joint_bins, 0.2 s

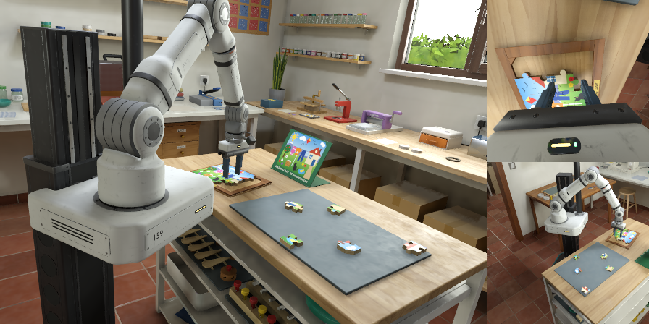R joints -93 45 104 0 31 110, 27 531 52, 0 0 -100, -28 -96 0, 51. Torso joints 525. Base. Camera 617 -569 507, -42 85 -31, 88 47 8

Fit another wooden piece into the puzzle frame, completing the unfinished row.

141 116 147 128 121 114 113 128 128 128 128
